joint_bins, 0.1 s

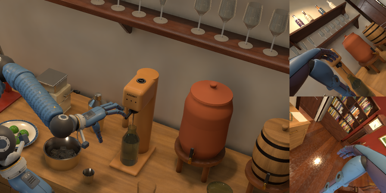R joints 142 20 -85 84 -83 99 -115, 632 41 533, 0 0 -100, 100 0 0, 116, tips 15 -27 139, 23 111 142, 6 111 142, -11 111 137. L joints 37 116 -14 130 38 -94 91, 501 705 321, 30 62 -73, -31 -66 -69, 116, tips 15 27 139, 23 -111 142, 6 -111 142, -11 -112 137. Torso joints 260. Camera 1155 -649 1512, -30 77 -56, 90 42 10

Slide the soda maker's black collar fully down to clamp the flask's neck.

128 128 128 128 128 128 128 255 128 128 128 128 128 128 128 128 128 128 128 128 131 128 124 127 127 131 127 255 128 128 128 128 128 128 128 128 128 128 128 128 128
